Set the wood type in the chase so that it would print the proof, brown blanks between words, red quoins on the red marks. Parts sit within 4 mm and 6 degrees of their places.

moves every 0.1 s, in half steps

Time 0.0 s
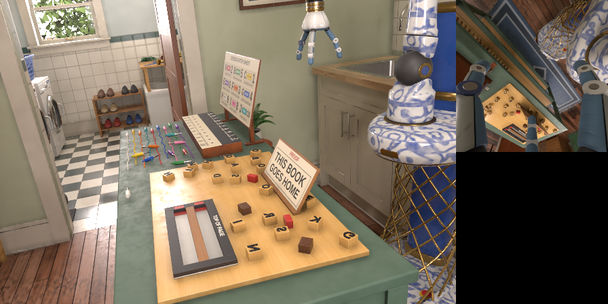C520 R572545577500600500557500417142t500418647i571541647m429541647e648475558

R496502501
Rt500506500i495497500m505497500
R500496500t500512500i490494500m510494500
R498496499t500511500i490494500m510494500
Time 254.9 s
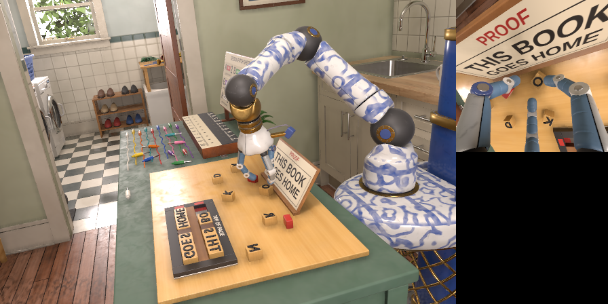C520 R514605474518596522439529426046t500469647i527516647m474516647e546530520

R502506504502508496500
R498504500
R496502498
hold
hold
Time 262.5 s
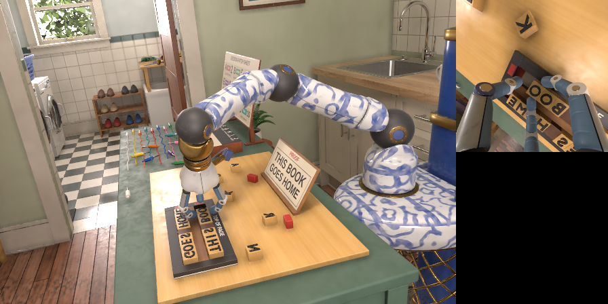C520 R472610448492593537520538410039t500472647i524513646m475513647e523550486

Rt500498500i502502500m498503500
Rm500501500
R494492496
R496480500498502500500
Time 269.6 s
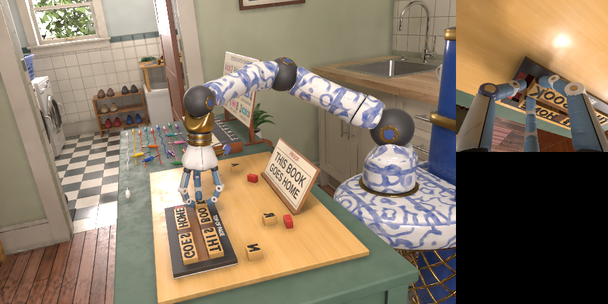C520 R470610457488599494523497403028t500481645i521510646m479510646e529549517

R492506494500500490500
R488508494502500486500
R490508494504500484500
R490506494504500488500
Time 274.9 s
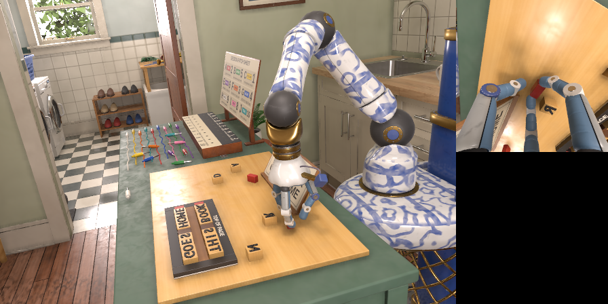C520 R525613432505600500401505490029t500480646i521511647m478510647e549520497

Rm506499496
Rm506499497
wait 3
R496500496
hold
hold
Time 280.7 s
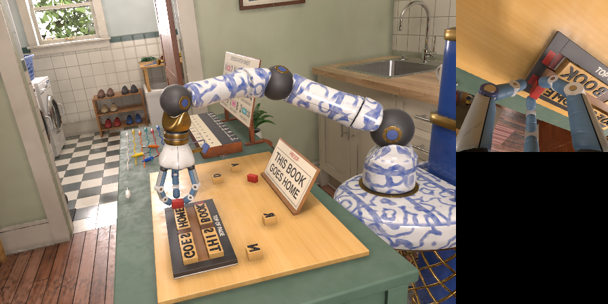C520 R456608459486599498522501403027t500481645i521509646m478510646e523553508

R498502492500502498500i494500498m505499498
R498504492t500500499
R496506494t500501500
R496508498498500500500
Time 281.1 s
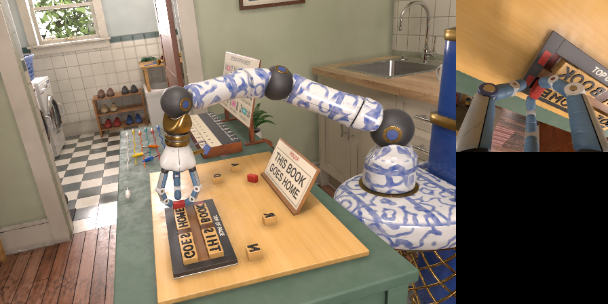C520 R457609458487599498521501402028t500481644i520509645m478510646e523553507

R496508500
R496506498
R496504498
R492506500500500496500
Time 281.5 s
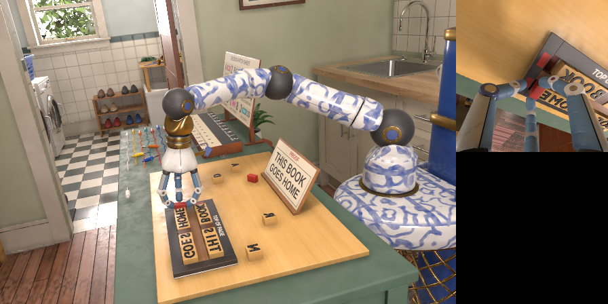C520 R457610458487599498521501402027t500481645i520510645m478510646e524554508

R490506500502500490500
R486508496504500486500m506499498
R486508496504500484500
R488506496502500488500
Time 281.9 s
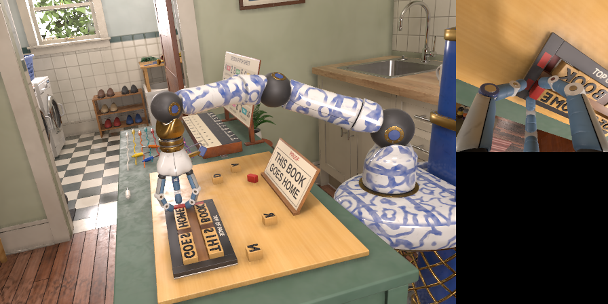C520 R456612458497600500521501402027t500481645i520510645m478510646e521557502

R488504498502500492500
R490502498
hold
hold
hold
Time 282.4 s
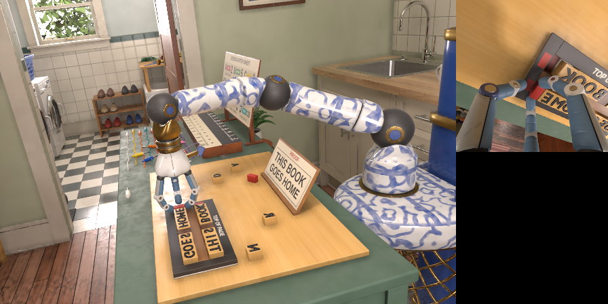C520 R456612458499600501521501402027t500481645i520510645m478510646e520558499

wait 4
R490500500t500499500i495499499
Rt500496501i499501500m503501500
R490500502t500492502i503504501m499504501
R490498502t500491502i505505501m497504501
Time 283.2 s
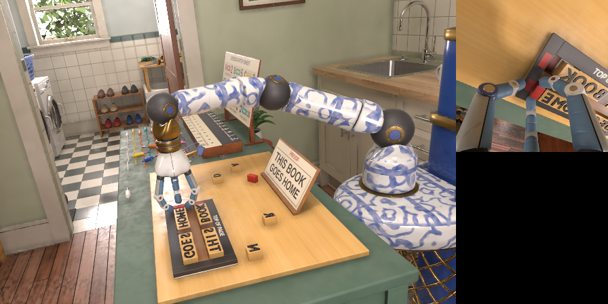C520 R456612458499600501521501402031t500478646i521511646m478511646e520558499

Rm497504501
hold
Rm499501500
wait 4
R492502498
hold
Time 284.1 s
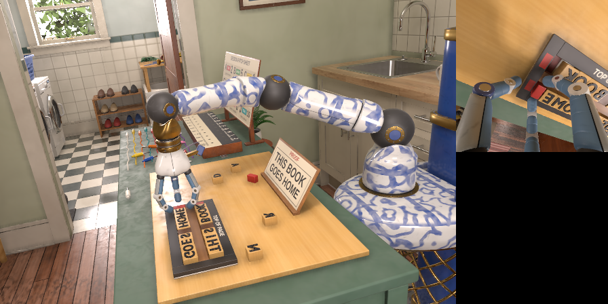C520 R456612459499600501521501402042t500471647i525515647m475515647e520558499

hold
R490490498
R494478500498502500500
R506470508502508500500
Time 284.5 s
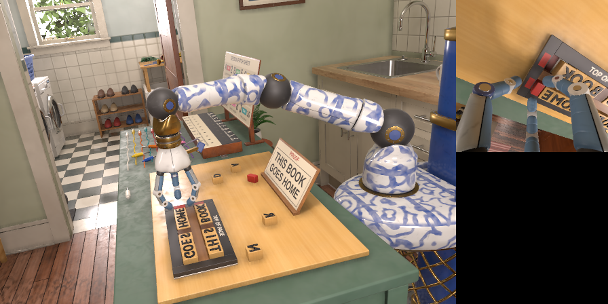C520 R457608459499600501520501402042t500471647i525515647m475515647e520557499

R522468522506518500500t500498500i502501500m498501500
R554478546510532500500e556426590
R582488566514546498500
R600494578516554498500
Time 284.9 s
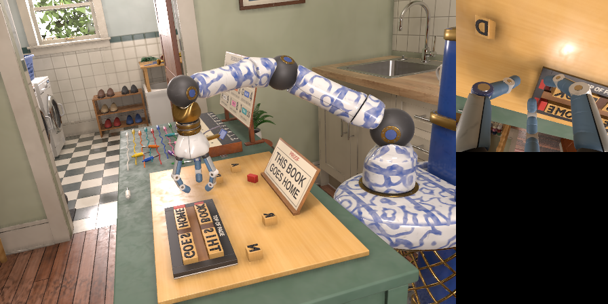C520 R472604471500600510493510401046t500469647i527516647m473516647e528547511

R608498582516556496500e606408590
R610500586516558492500e610416576
R608502584516558490500e614420558
R598504574516554488500e608430542
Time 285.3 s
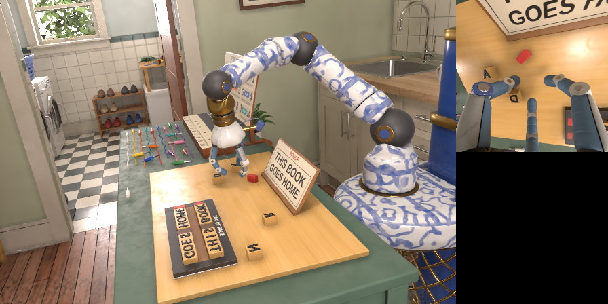C520 R497604489510598520453522415046t500469647i527516647m473516647e545533525

R580508562512546488500e596442530
R548510540508532492500e574456522
R522510520504518494500
R504506506
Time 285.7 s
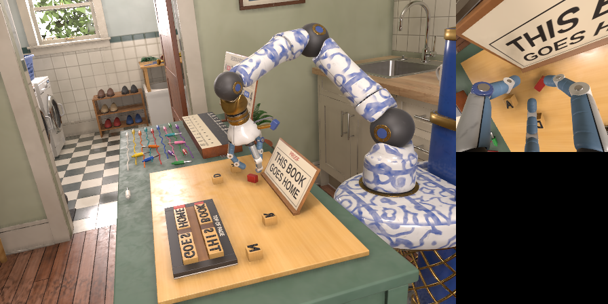C520 R507605497519596522438529427046t500469647i527516647m473516647e553528528

R498502502500502498500
hold
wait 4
R492500500
hold
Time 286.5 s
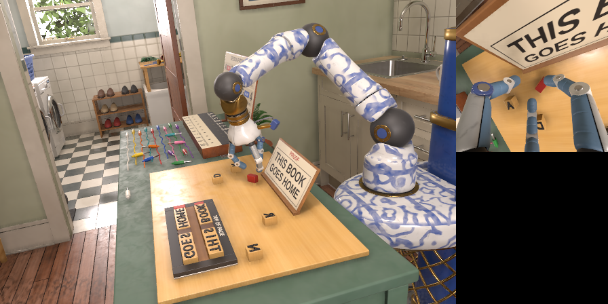C520 R508605497520595522438530428046t500469647i527516647m473516647e553528528

hold
hold
R494510498
R494520496498502502500
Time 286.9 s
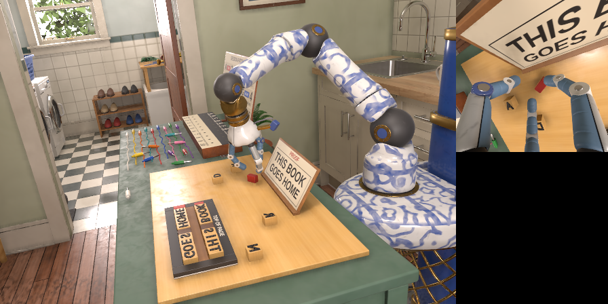C520 R508606497520596522437530428046t500469647i527516647m473516647e553529528

R494528498
R494532498500502500500t500504500i497498500m503498500
R494526498t500509500i492496500m507496500
R494514500t500512500i489494500m510494500
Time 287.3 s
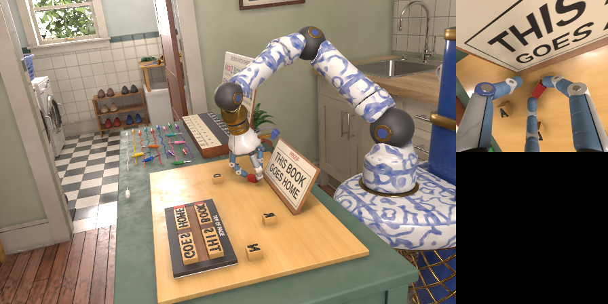C520 R507612497520595522437530429036t500475647i523513647m477513647e551530528

R494506500t500502499i498499499m502499499
Rt500503498i495497497m506497497
Rt500503498i494497497m507497497
Ri493496497
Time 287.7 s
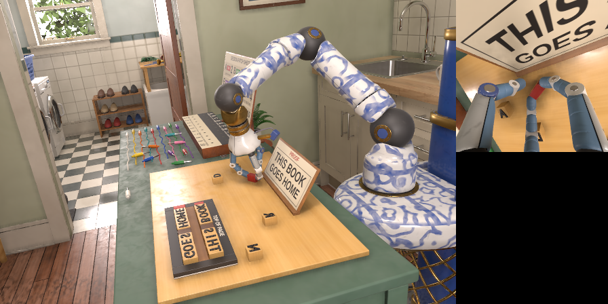C520 R507612497520596522436530429028t500480645i521510646m479510646e551531528

hold
hold
Ri493499498
hold
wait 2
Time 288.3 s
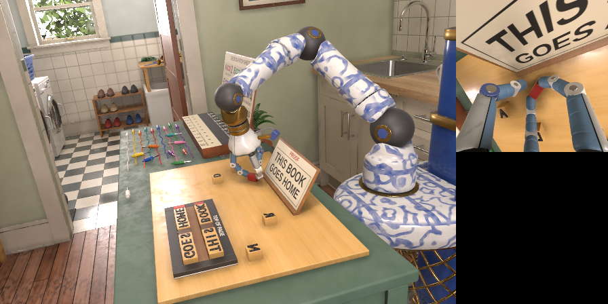C520 R507612497520596522436530429027t500482645i521509646m479510646e551530528

R496490500
R494476498498498500500
R484462488500490502500
R468458476500480504500e534472492
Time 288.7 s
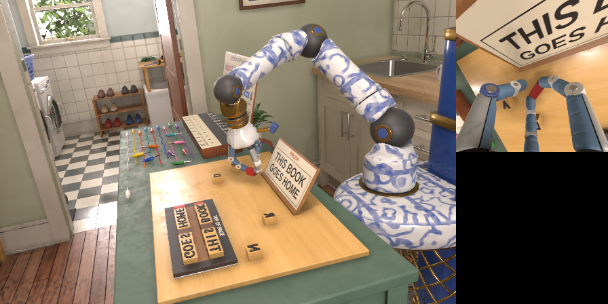C520 R506606495518596523440529425027t500482645i521509646m479510646e552529527

R444464452502462506500m507499498e508484484
R422474430502446508500e486494472
R406488416500438510500
R400498412498434512500
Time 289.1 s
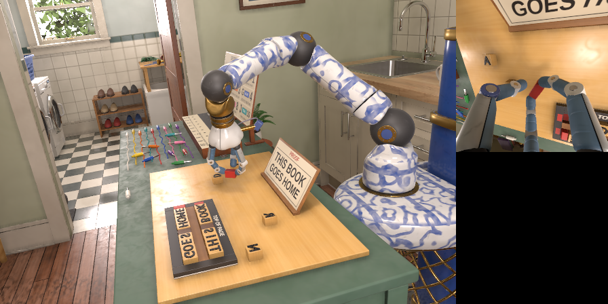C520 R489601480502596528473527408027t500482645i521509646m479510646e542533518

R400502410498434512500
R404508414498436512500e480510472
R422518432496448510500e490508490
R444526452496460508500e502500506
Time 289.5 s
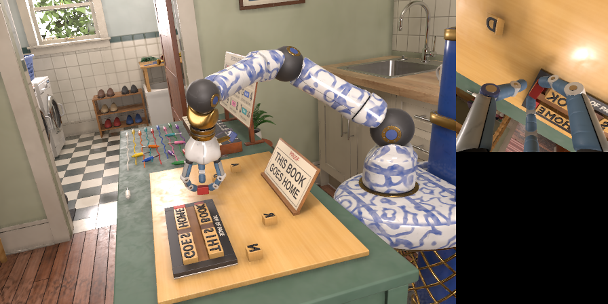C520 R471604464484596524512526404027t500482645i521509646m479510646e531541508

R468526474498478506500
R484522490498492504500
R492512498
hold
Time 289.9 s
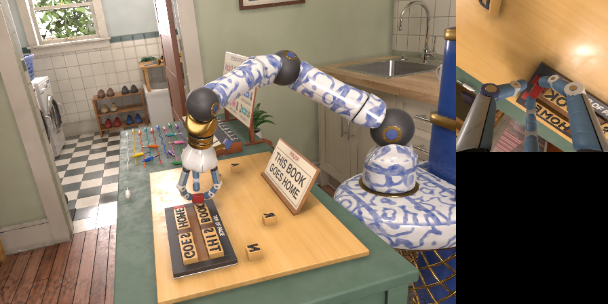C520 R469607462481596522518525405027t500482645i521509646m479510646e529543507

hold
hold
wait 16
R496506490502502500500t500499500i495500498m505500498
R496510484502506502500t500500499i494499498m506499498
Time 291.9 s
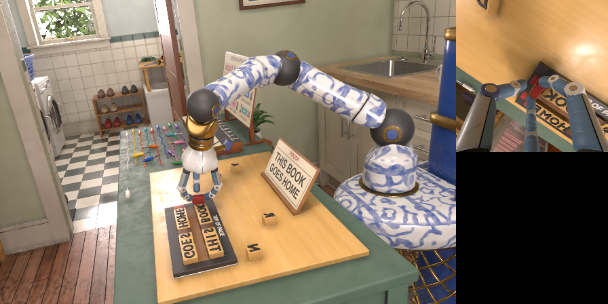C520 R469608461481595523517526405027t500482645i521509646m479510646e528544506

R496510488t500501500i493499498
R496508494t500501500
R498508496500500498500m507499498
R498508496
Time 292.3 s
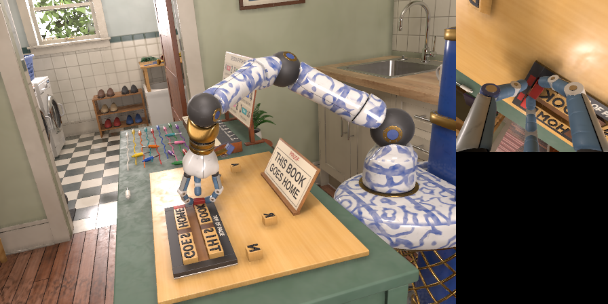C520 R470609460481595524515527405026t500483645i521509646m479510646e528544505

R498506500500500500500
R498504500
R494504498500500496500
R492508498502500490500
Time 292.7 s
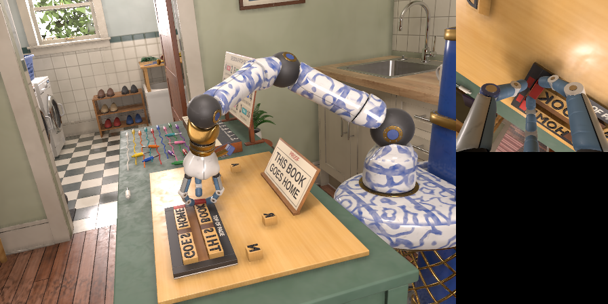C520 R470610460483595524516527405026t500483645i521509646m479510646e528544505

R488508498502500486500
R488506496502500484500
R488506496502500486500
R490504496502500490500
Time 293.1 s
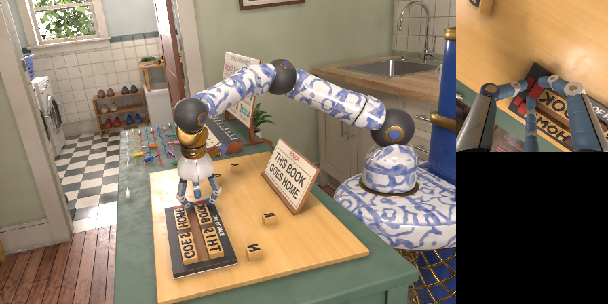C520 R469611460493596526519527406026t500483645i521509646m479510646e524548500

hold
hold
hold
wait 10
R494500500
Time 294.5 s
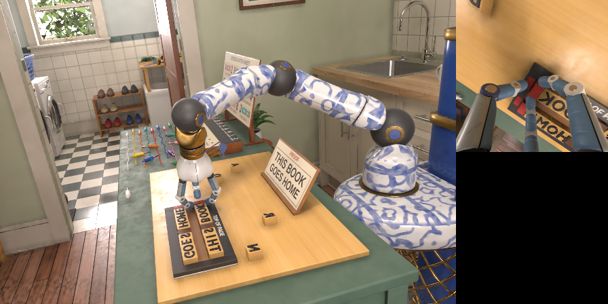C520 R469611460494596527519527406026t500483645i521509646m479509646e524549499

R494494500t500499500i494500498m506500498
R494486498m506499498
R494482496i493500498
R492486496
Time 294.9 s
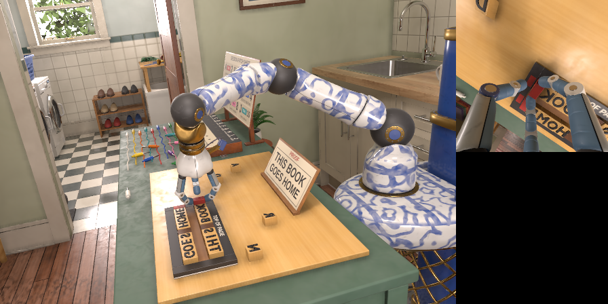C520 R469608460494596527519527406027t500482645i521509646m479509646e524548499

R492490498t500501500
R494494498
Re520472528
hold
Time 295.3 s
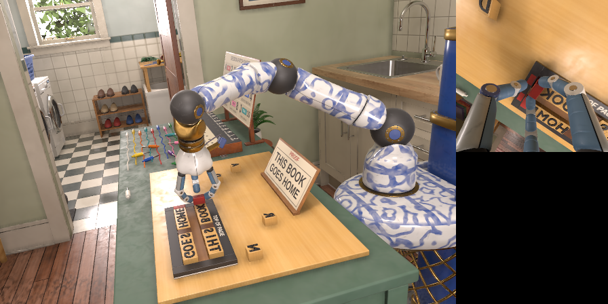C520 R469607460494596527519527406026t500483645i521509646m479509646e524548499

hold
hold
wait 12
R492492510
R492484524
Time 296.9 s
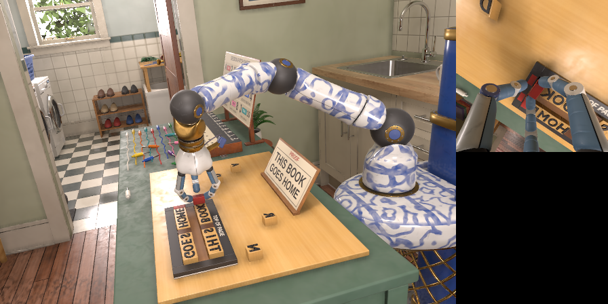C520 R469606461494596527519528406026t500483645i521509646m479509646e525547500

R492484554
R490492578
R490512582500500498500e542470578
R492530564e536480570
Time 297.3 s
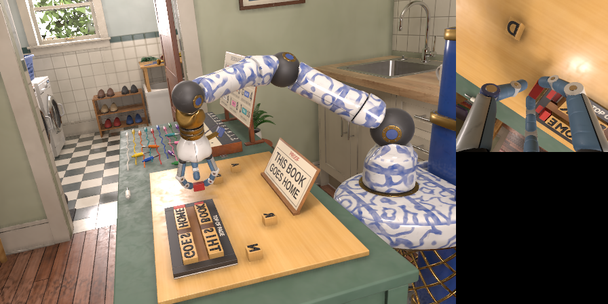C520 R468605475494596527519527406026t500483645i521509646m479509646e528545509

R492534538
R494528514
R492522500
R492514500
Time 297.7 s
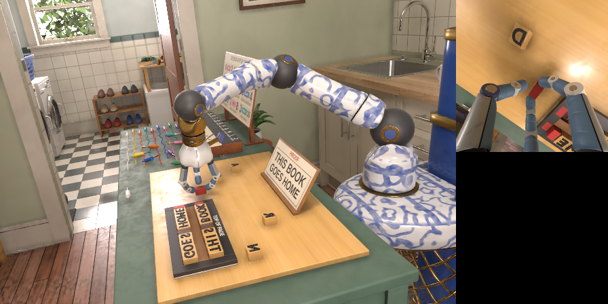C520 R468611480495596527519528406026t500483645i521509646m479509646e528547513

R494508498
R494506498
hold
hold
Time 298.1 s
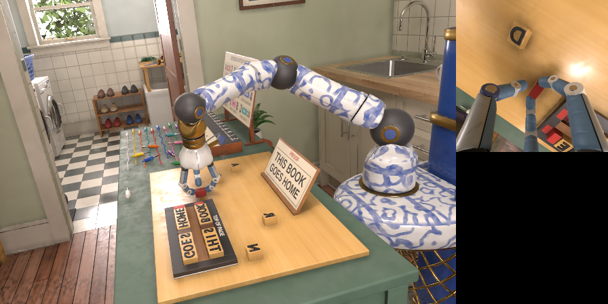C520 R468613480494596527519528406026t500483645i521509646m479509646e528547514

R494502498
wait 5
Rt500499500i494499498
R494500500t500495501i497501499m503501499
Rt500490501i503505500m497505500
Rt500488502i506506501m495506501
Ri506506501m495506501
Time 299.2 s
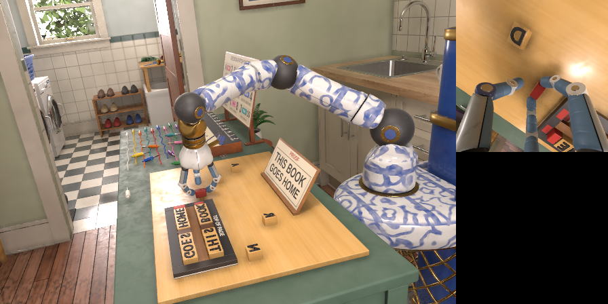C520 R468612481494596527519528406037t500474646i523513646m477513646e528547514

hold
Ri502501500m498501500
hold
R494500498
R494492498
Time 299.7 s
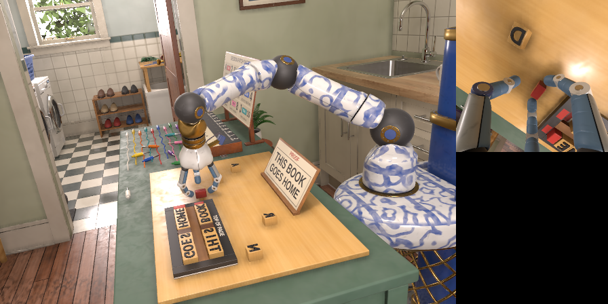C520 R468612481494596527519528406046t500469647i527515646m473516647e528547514

R494480498
R494472500492500498500
R494472500484500496500
R494484502476500494500
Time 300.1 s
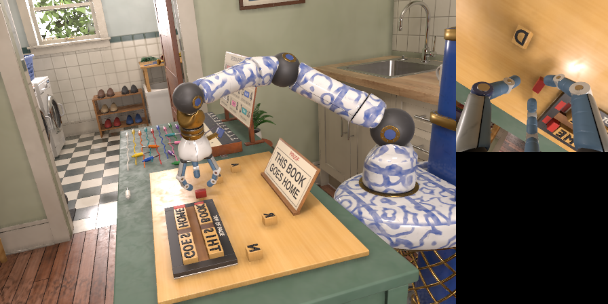C520 R468607480496598522520522404046t500469647i527515646m473516647e530546515

R494496500472500494500e536488560
R494502502478500496500
R494500500486500498500
hold
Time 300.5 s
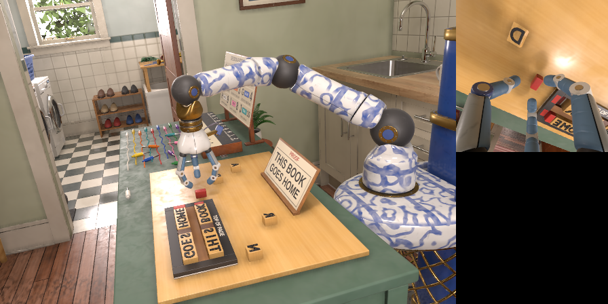C520 R468606480498600506520506402046t500469647i527515646m473516647e531548520

R494502500
hold
hold
hold
R492510504498498498500
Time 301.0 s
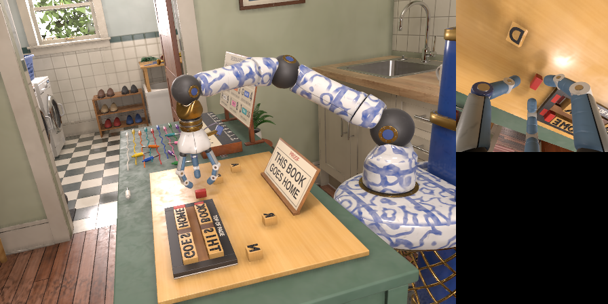C520 R468606480499600505520506402046t500469647i527515646m473516647e531548521

R490520506498496498500
R490528506
R492530502500498500500t500503500i498499500m503499500
R494524500t500509500i493496500m507496500
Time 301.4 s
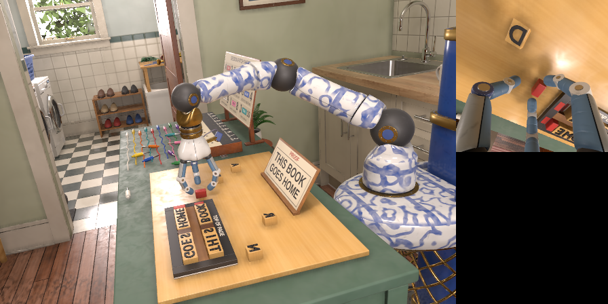C520 R468612481499600505522505403043t500471647i526515646m474515647e530551522

R494514500t500512500i490494500m510494500
R494506500t500506500i490494500m509494500
Rt500505500i499500500m501500500
Rt500502499i496499498m505498498
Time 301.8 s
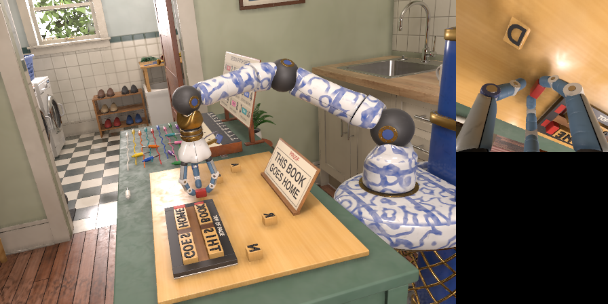C520 R468613481499600505522505403029t500480647i522511647m479511648e530551522

Rt500504498i493498496m508497496
hold
R494502500
Rt500501499
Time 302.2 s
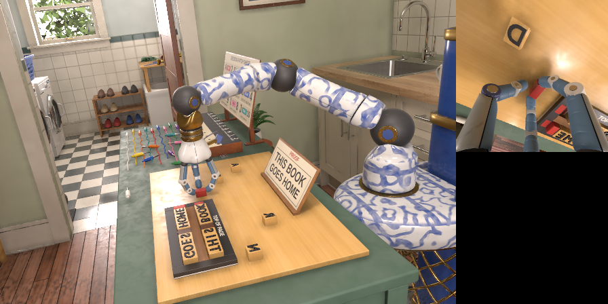C520 R468613481499600505522505403025t500483645i521509646m479509646e530551522

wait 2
Ri493499498
hold
R494498500
R494486500
R494474494498500500500e530468522
